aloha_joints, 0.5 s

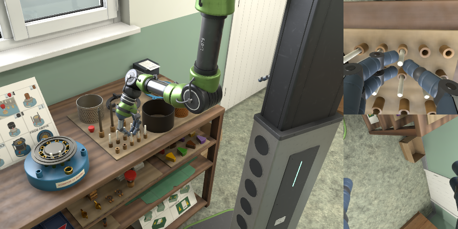R joints -2 -52 139 0 -94 -1, 212 -216 226, 55 3 -84, 84 5 55, 126, tips 0 -75 146, 12 74 147, -12 74 147. L joints 18 -5 87 -36 -83 -92, 376 372 78, -4 -9 -99, -22 97 -8, 5, tips 0 11 146, 12 -11 147, -12 -11 147. Torso joints 806. Base. Camera -645 700 909, 73 -38 -57, -43 -90 3
[0.311, -0.093, 1.524, -0.623, -1.455, -1.600, 0.04, 0.000, 0.011, 0.146, 0.012, -0.011, 0.147, -0.012, -0.011, 0.147, -0.030, -0.904, 2.425, -0.005, -1.641, -0.024, 1.00, 0.000, -0.075, 0.146, 0.012, 0.074, 0.147, -0.012, 0.074, 0.147, 0.806, 0.000, 0.000, 0.000]

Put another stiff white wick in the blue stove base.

[0.351, -0.096, 1.614, -0.618, -1.527, -1.649, 0.00, 0.000, 0.003, 0.143, 0.012, -0.004, 0.144, -0.012, -0.005, 0.145, -0.031, -0.904, 2.425, -0.005, -1.641, -0.023, 1.00, 0.000, -0.075, 0.146, 0.012, 0.074, 0.147, -0.012, 0.074, 0.147, 0.806, 0.000, 0.000, 0.000]
